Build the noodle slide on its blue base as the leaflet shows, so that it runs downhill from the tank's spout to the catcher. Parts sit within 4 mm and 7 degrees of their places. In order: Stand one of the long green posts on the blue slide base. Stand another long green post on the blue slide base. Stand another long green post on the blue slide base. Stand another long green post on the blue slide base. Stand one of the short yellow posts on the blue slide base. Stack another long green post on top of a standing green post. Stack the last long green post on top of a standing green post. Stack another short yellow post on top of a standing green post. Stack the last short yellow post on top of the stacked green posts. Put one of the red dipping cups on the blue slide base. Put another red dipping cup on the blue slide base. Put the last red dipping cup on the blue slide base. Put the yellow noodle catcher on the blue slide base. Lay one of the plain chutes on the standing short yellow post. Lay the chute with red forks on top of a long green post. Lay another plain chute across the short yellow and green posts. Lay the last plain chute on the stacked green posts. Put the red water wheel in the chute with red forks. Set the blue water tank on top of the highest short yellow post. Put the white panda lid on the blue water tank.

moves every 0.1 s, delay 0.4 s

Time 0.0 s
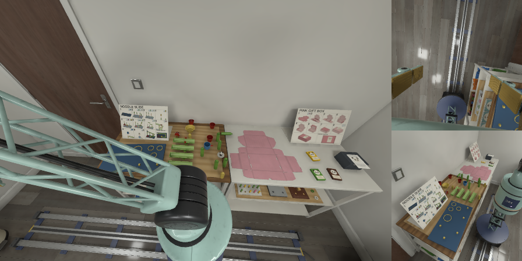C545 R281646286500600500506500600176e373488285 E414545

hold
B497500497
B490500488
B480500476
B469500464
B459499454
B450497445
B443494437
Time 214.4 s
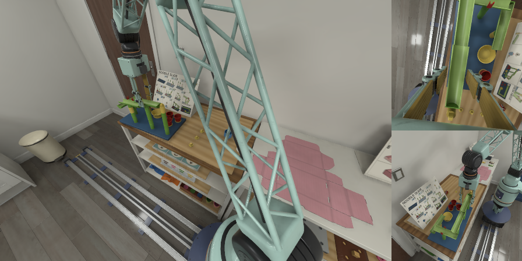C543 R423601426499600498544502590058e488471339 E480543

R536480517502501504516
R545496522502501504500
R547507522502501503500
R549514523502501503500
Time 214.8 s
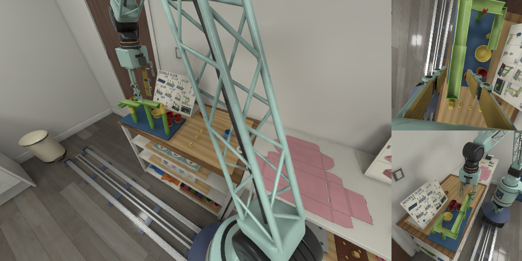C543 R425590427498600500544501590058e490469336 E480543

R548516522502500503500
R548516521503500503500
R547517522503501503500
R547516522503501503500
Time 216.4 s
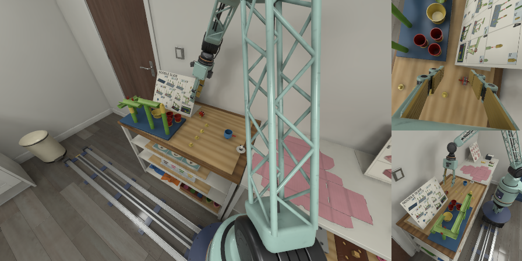C543 R502616463476596511547501588074e533469354 E480543

R506528503502501501500
R502519501
R501513501501501500500
hold
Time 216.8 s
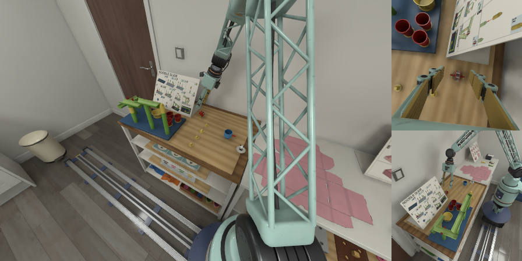C543 R512632467471595514547501588074e540476363 E480543

R500501500501500500500
hold
hold
R500506499500501500500
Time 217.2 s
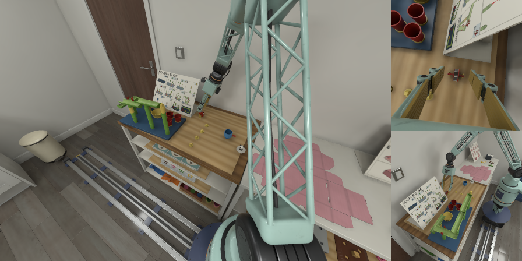C543 R513640468470594516548501588074e542480368 E480543

R501511498500502500500
R501518499500502500500
R500522499
R500522500
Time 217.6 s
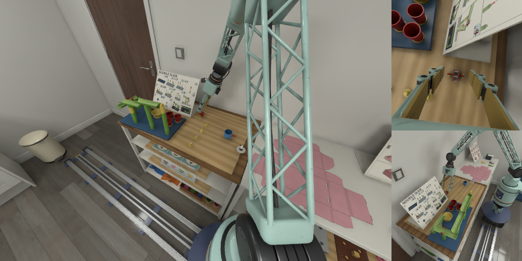C543 R513640468470594517548500588074e542480368 E480543

R500518500
R500512500
R500509500
R500504500
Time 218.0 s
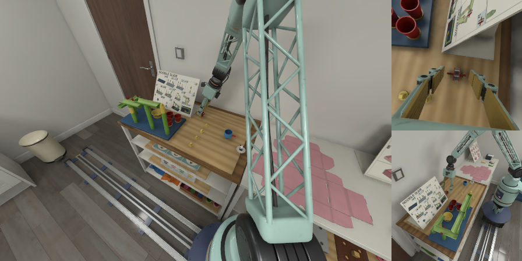C543 R513647468470594517550500586074e541483371 E480543

hold
hold
R500500500500500499481
hold
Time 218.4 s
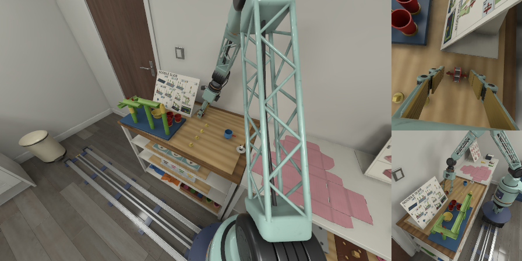C543 R513653467470594517550500586074e541486374 E480543

hold
hold
hold
hold
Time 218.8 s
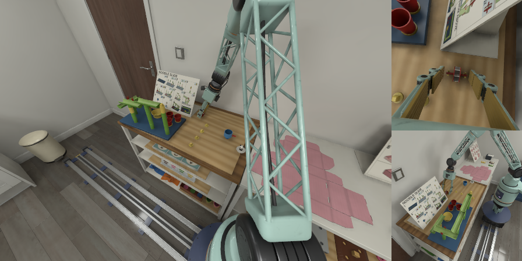C543 R513653468471594517550500586074e541486374 E480543

R500497500
R500491500500500501496
R499482499500502501500
R498473497500505500500
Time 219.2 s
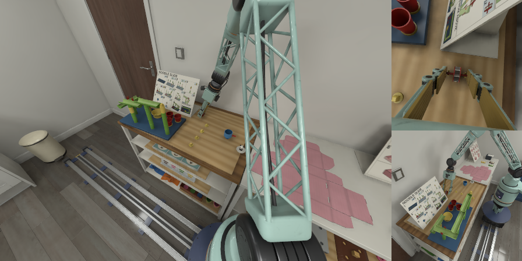C543 R513653468471594517550500586059e541486374 E480543

R491466494500508500500
R481460489499511500500
R470462485499514499500
R460466483499515499500
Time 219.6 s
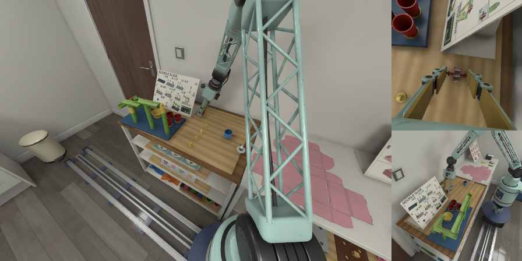C543 R513648467470594518552500585059e541484372 E480543

R454474483500515500500
R451480482500514500500
R450484483499514501500
R450488485499514501500
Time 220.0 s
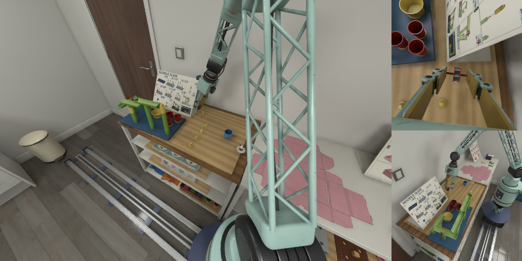C543 R504632463475594523567500574059e536473360 E480543

R451490487499514501500
R451491489500514501500
R452491491500514501500
R451491493500514501500
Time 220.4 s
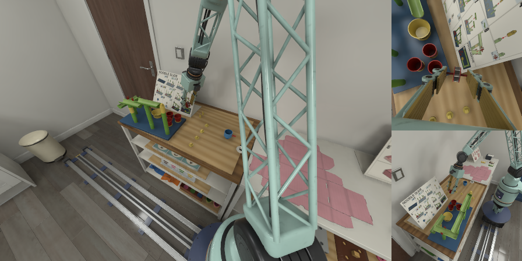C543 R486624456480594528580499561059e524466348 E480543

R450491495500514501500
R448490500500515501500
R446490503500516501500
R445490506500516501500
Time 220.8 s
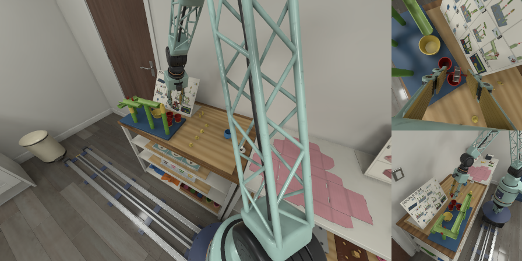C543 R463620451487594531592499540059e511465341 E480543

R445490510501515501500
R446491513501515501500
R446491516501515501500
R447491518501515501500
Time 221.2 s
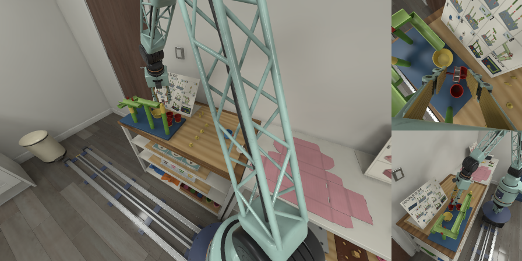C543 R440615451495594533598499518059e498468340 E480543

R447491520502515501500
R447491520502515501500
R448491520502515501500
R451493519502514501500
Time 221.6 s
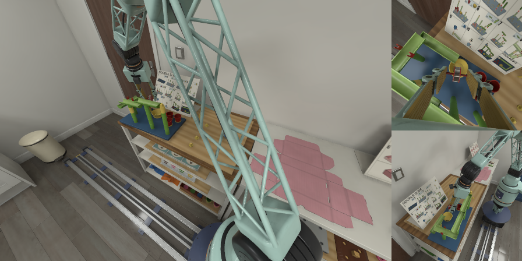C543 R418611456503595532600499495059e482477344 E480543

R455494517502512501500
R463497514502510501500
R470500511502508501500
R480506507502506501500
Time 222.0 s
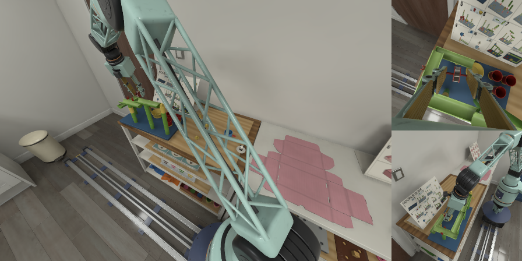C543 R396607464510595531596499473059e465494351 E480543

R490509504502504500500
R498507502
R500503501500500501500
hold
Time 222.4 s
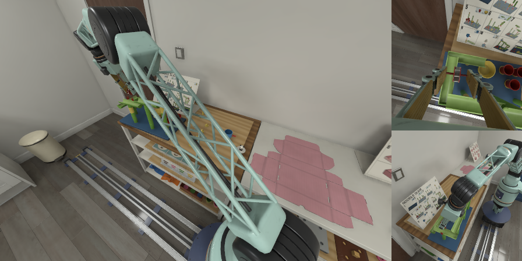C543 R380605469514594530591499459059e451513358 E480543

hold
R496506500
R492510500
R492514500500500499500
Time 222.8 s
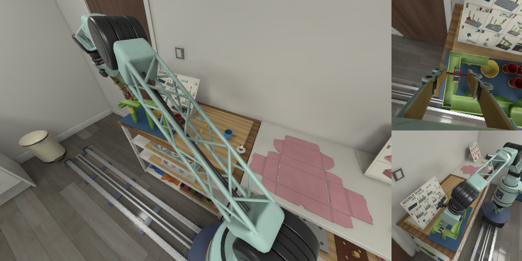C543 R379608469515594531590500456059e448517359 E480543

R495513500
R497510500
R499508500
R500506500
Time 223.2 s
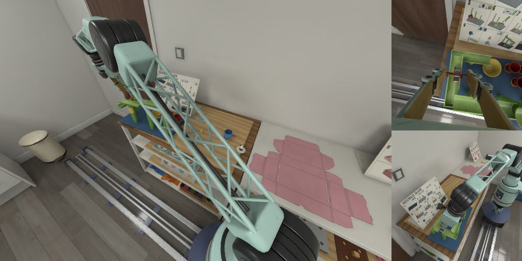C543 R377611469515594530590500456059e447519360 E480543

R500507500
R500507500
R500507500
R500506500
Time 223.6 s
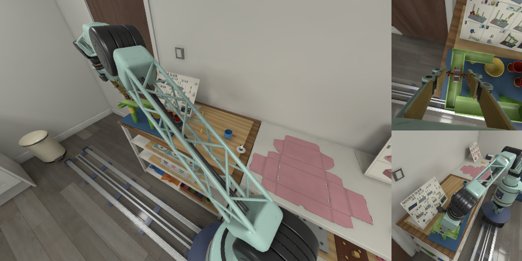C543 R376615469516594530590499456059e445522360 E480543

R500506500
R500504500
hold
hold
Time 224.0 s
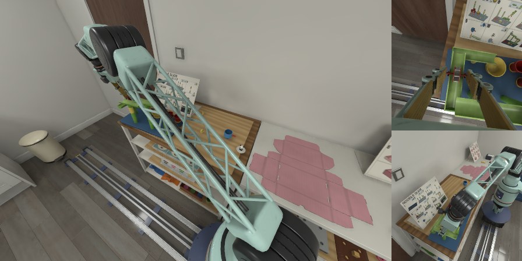C543 R376618469515594530590499456059e445522360 E480543

R500501500500500500513
hold
hold
hold
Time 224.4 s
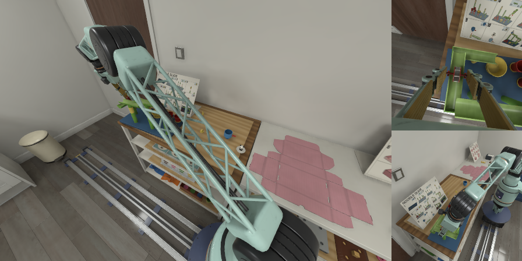C543 R376619469515594530590499456059e445522360 E480543

R500498500
R500493500
R500485500
R500474500
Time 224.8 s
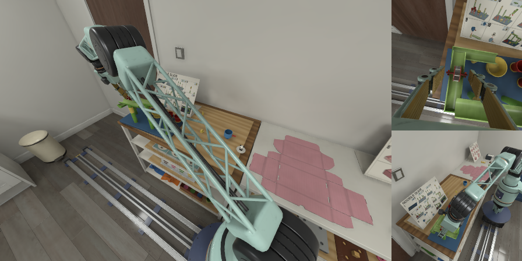C543 R376619469515594530590499456072e445522360 E480543

R503467499500502500500
R515464494499505502500
R529467490499508504500
R543478486499510504500
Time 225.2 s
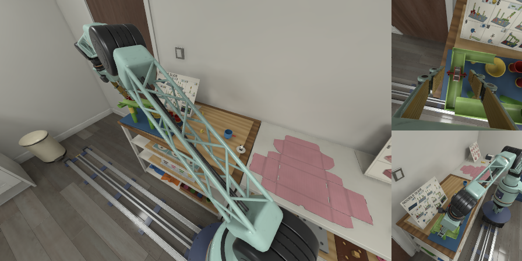C543 R376615469515594531590500456072e446522360 E480543

R550494482498511504500
R553506481498511504500
R554508481498511504500
R553510481497511504500
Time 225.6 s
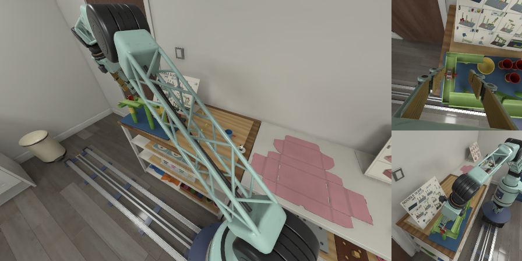C543 R382602467514594529587502451072e451512357 E480543

R553511482497511504500
R553510481497511503500
R552510481497511503500
R552511482496511503500
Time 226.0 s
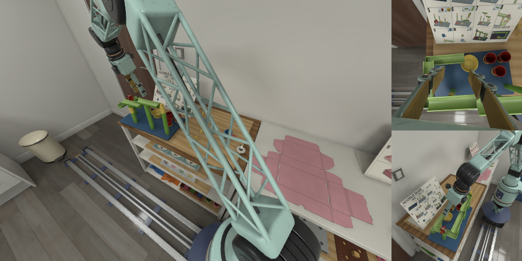C543 R406603459512596527577508436072e467491350 E480543

R553511482496512502500
R553512482497512502500
R552512482497511502500
R553510482497511502500
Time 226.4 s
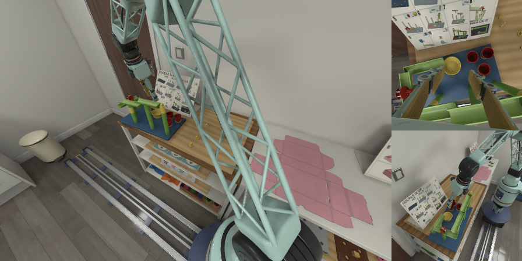C543 R426607452510597524567511426072e482478345 E480543

R552511482497511502500
R552511481497511502500
R553511482497511502500
R552511482496511502500
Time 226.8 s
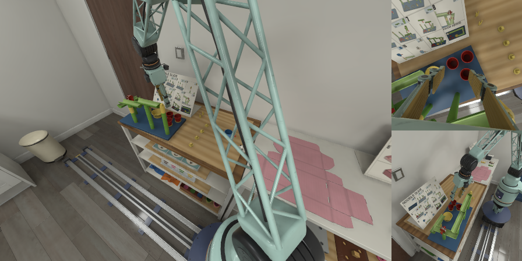C543 R448612444508598520553512416072e495470341 E480543

R552511482496511502500
R553512482497511501500
R553511482497511501500
R552511482497511501500
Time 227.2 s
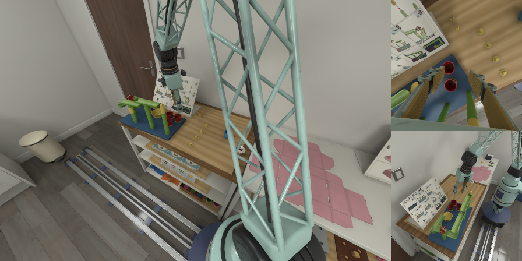C543 R473617435506599515536512408072e507463337 E480543

R552511482497512501500
R552511482497512500500
R553511481497511500500
R553512481497511501500
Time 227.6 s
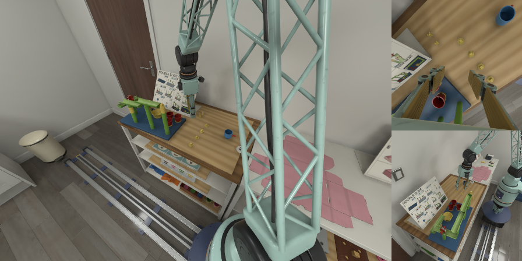C543 R493622429504599512523511403072e519459335 E480543

R552511482497511501500
R552511483497511500500
R552511483496511499500
R549511483496510499500
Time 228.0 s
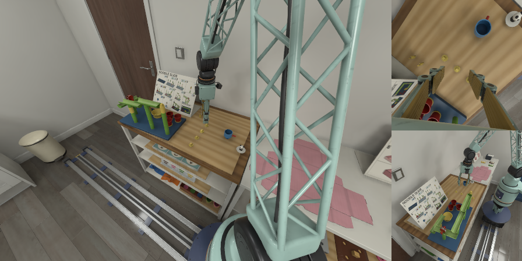C543 R518627420502600508504507400072e530457334 E480543

R544510485497509500500
R536511487498508499500
R527512491498506498500
R516512495498504498500
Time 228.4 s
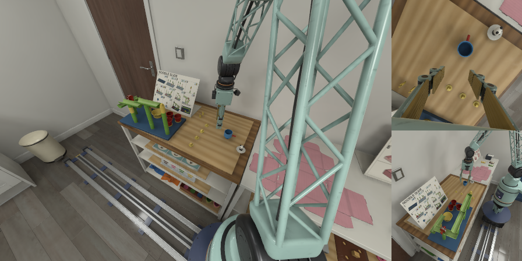C543 R540632412500600503487503401072e541456334 E480543

R508511497499503499500
R503507499
hold
hold
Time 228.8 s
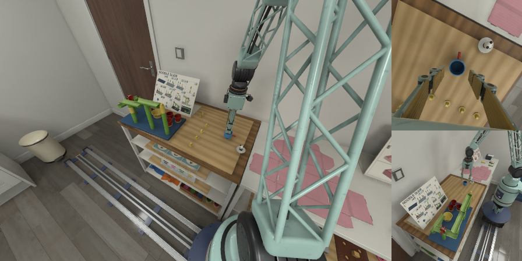C543 R554637407499600501477501403072e550457336 E480543

R499500500500500499500
R500500500
hold
hold
